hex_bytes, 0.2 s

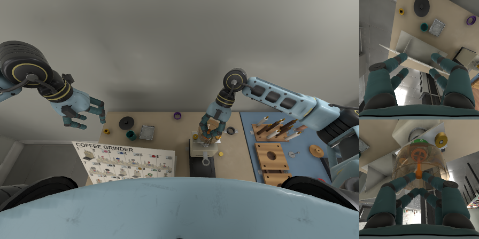R 117 496 204, -26 86 -45, 87 0 -50, 8, tips 19 -12 130, 19 12 131, -19 6 130, -19 -6 130. L -297 399 214, 0 100 0, 94 0 35, 44, tips 19 30 131, 19 -30 131, -19 -31 131, -19 30 131. Base. Head 0 62. Camera 1524, 0 88 47, 100 0 0

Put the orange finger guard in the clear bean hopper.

800800800800800800F0E8007A981E80088782F80086F82F8007AE82F84C8088867EF7D5739B098007BD8008008438008008467FD8007B47FF800800800800800
